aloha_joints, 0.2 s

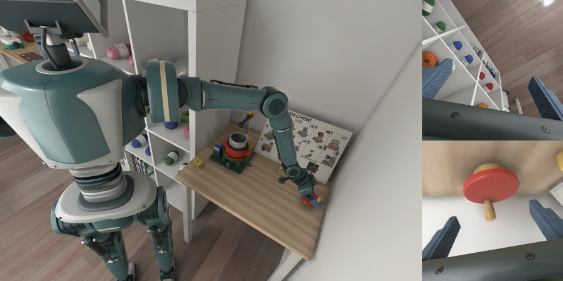R joints -34 87 -67 65 13 -20 -171, -69 -809 69, -24 -67 -71, 94 -34 1, 100. L joints 113 37 -98 83 108 -98 45, 510 204 456, 0 0 -100, 0 100 0, 110. Torso joints 499. Base. Camera -481 -224 801, 73 -19 -65, -20 -98 6
[1.979, 0.651, -1.714, 1.444, 1.879, -1.717, 0.793, 1.00, -0.594, 1.516, -1.175, 1.129, 0.226, -0.351, -2.979, 0.91, 0.499, 0.000, 0.000, 0.000]

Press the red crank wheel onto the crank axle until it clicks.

[1.979, 0.650, -1.715, 1.443, 1.879, -1.717, 0.792, 1.00, -0.158, 1.442, -1.660, 1.052, 0.215, -0.331, -2.898, 0.91, 0.499, 0.000, 0.000, 0.000]
